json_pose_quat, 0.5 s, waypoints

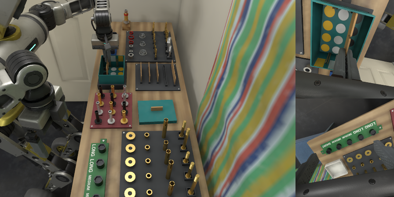R 342 -307 270, 0 0 -100, 0 100 0, 110. L 312 225 110, -1 7 -100, -98 -21 0, 2. Base. Camera 619 -617 777, -9 68 -72, 99 17 4
{"right": {"position": [0.342, -0.307, 0.270], "rotation": [0.000, 0.000, -1.000, 0.000], "gripper": 0.110}, "left": {"position": [0.312, 0.225, 0.110], "rotation": [0.023, -0.776, 0.630, 0.025], "gripper": 0.002}, "base": [0.000, 0.000, 0.000]}

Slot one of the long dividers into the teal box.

{"left": {"position": [0.312, 0.227, 0.087], "rotation": [0.004, -0.777, 0.630, 0.003], "gripper": 0.000}, "base": [-0.001, 0.000, 0.000]}
